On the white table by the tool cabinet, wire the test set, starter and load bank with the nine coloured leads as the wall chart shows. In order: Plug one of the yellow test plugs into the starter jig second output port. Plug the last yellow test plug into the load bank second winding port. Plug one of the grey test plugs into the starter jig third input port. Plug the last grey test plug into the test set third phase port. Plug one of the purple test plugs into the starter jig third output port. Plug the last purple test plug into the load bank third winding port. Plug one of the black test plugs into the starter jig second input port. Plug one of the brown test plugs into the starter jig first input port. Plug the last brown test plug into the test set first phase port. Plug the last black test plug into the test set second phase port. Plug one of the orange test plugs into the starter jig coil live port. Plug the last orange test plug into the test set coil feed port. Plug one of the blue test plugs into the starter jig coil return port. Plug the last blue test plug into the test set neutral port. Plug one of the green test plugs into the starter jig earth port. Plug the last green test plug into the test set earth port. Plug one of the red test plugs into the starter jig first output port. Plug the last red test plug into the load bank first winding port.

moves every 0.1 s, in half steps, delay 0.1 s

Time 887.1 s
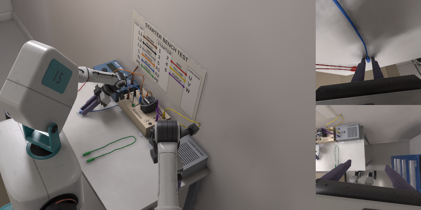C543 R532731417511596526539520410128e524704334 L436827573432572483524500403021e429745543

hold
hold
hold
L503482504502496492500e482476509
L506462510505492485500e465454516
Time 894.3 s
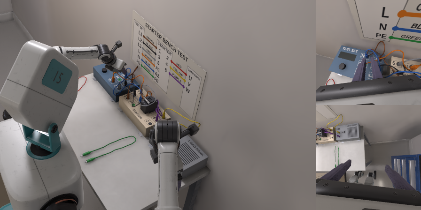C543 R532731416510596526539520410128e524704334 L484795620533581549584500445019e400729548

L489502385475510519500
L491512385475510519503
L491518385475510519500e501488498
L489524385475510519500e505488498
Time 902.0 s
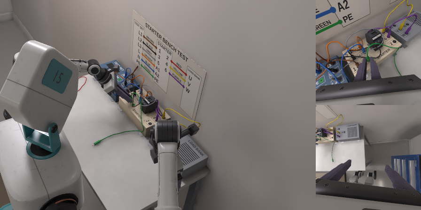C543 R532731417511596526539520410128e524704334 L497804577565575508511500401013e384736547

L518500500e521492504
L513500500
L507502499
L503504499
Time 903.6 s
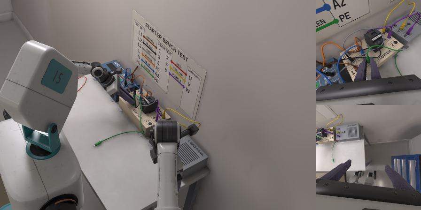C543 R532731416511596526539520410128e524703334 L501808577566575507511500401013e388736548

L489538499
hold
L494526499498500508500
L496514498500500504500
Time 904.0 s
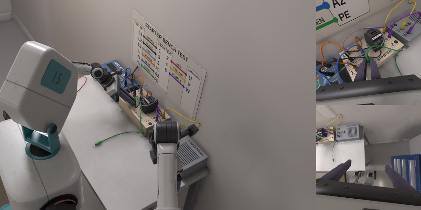C543 R532731416511596526539520410128e524703334 L501808577566575507511500401013e389737548

L500504500499500502500
L502498501500500500500
hold
hold
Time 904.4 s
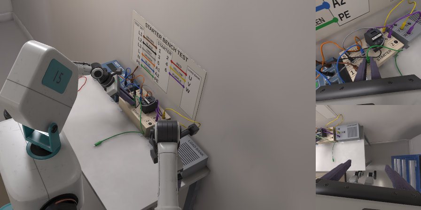C543 R532731417510596526539520410128e524704334 L501808577566575507511500401013e388737548

L502496501
hold
L502496501500500500510
L502496501500500500506
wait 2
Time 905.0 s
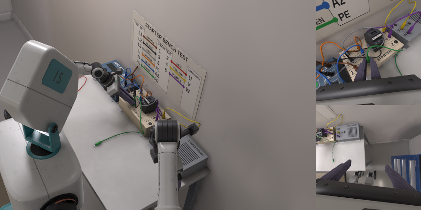C543 R532731417511596526539520410128e524703334 L501808577565575507511500401013e389737548

hold
L498504499
L495494497499498502500
L488472496499496506500
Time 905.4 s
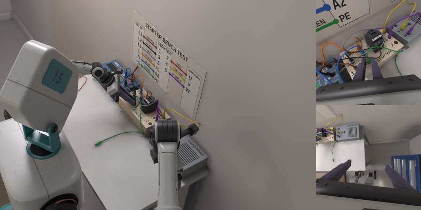C543 R532731417511596526539520410128e524703334 L501808577566575507511500401019e389737548

L482452495497492514500
L478442491497488523500e507466499
L474442485495486529500
L471444477493484532500
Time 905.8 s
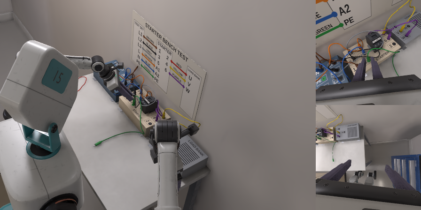C543 R532731417511596525539520410128e524704334 L497799576557581510517500401019e388733547

L476460463492482534500
L487480446492482534500
L489506436489482535503
L487524437487482534500
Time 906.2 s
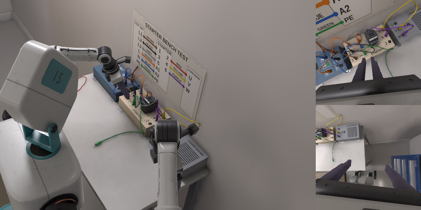C543 R532731417511596525539520410128e524704334 L493790568535593511530500404019e395725547

L480536443486482531500
L475540447486482531500
L473542451485482530500e552492495
L472544453485484530500
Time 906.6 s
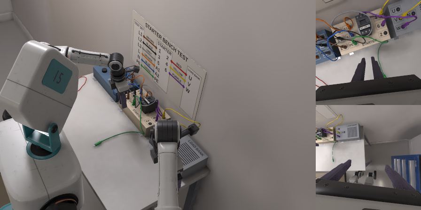C543 R532731417511596525539520410128e524704334 L489796555511599505543500410022e407723547

L469542455483484529500
L467544454481482529500
L469544455481482529500
L470544453481482529500
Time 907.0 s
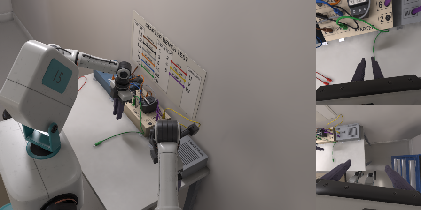C543 R532731417511596526539520410128e524703334 L482806545488599492554500416022e416724546

L470542453480482526500
L469542455479484523500
L472538461481486520500
L479528471486490515500
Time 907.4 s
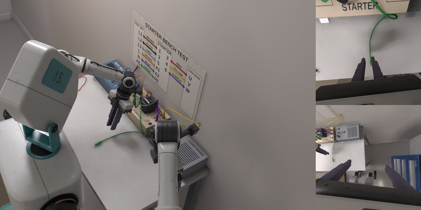C543 R532731417511596526539520410128e524703334 L474816534470591473566500425022e424732545

L488516483493494510500e511508496
L495506493497496505500e508500497
hold
L500500500
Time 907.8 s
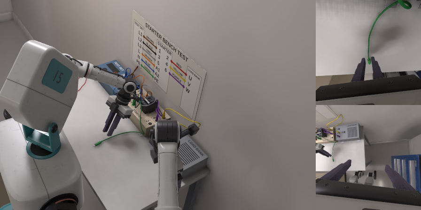C543 R532731416510596526539520410128e524703334 L472819531465588467569500428022e426733544

hold
L491502491496502504500
L474502476487500512500
L462508465482500518500
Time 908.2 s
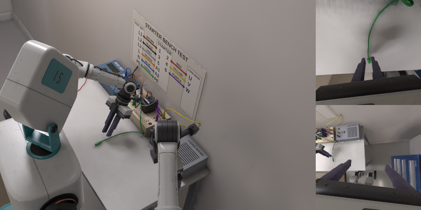C543 R532731416510596526539520410128e524703334 L470819528462585463569500428022e426734544

L461516462478500522500
L471524472477500524500
L485532486478500522500
L495530493483500516500
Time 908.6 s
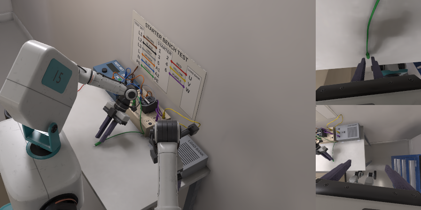C543 R532731416511596526539520410128e524703334 L463823523450572452569500428022e430740543

L497522496491500509500
L498512499498500504500
hold
hold
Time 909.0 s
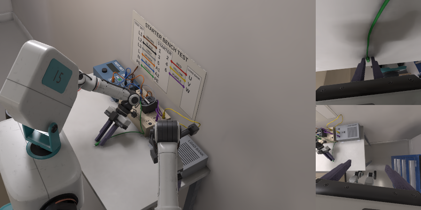C543 R532731416511596526539520410128e524703334 L463827522446565447569500428022e436747540

L500500500500500500478
hold
hold
hold
hold
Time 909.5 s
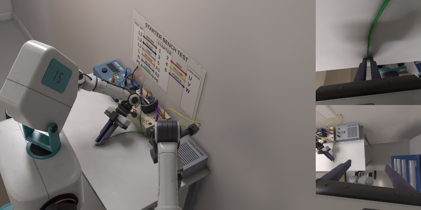C543 R532731417510596526539520410128e524703334 L463827522446565447569500428013e436747540

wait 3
L501482507505496494500e485474512
L500464518513492488500
L500452536517490484500
L501450556521486481500
